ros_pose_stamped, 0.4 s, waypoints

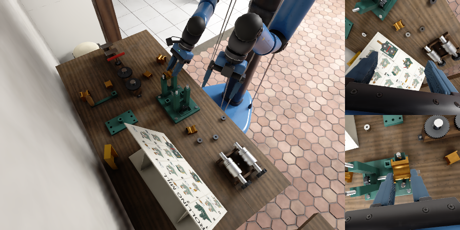R 495 -58 166, 53 -8 -84, -15 -99 0, 33. L 516 214 300, 32 0 -95, -39 91 -13, 94. Base. Camera 948 460 880, -35 -40 -85, -74 67 -1
right_pose: {position: {x: 0.4951, y: -0.0577, z: 0.1661}, orientation: {x: 0.958, y: -0.073, z: 0.278, w: 0.022}}
right_gripper: {position: 0.0327}
left_pose: {position: {x: 0.5158, y: 0.2141, z: 0.2999}, orientation: {x: -0.209, y: 0.965, z: -0.036, w: 0.157}}
left_gripper: {position: 0.0940}
base: {forward: 0.0000, left: 0.0000, turn_left: 0.000}

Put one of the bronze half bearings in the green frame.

right_pose: {position: {x: 0.4960, y: -0.0577, z: 0.1584}, orientation: {x: 0.958, y: -0.073, z: 0.275, w: 0.020}}
right_gripper: {position: 0.0000}
left_pose: {position: {x: 0.5157, y: 0.2134, z: 0.2996}, orientation: {x: -0.209, y: 0.965, z: -0.036, w: 0.157}}
base: {forward: -0.0002, left: 0.0006, turn_left: 0.000}
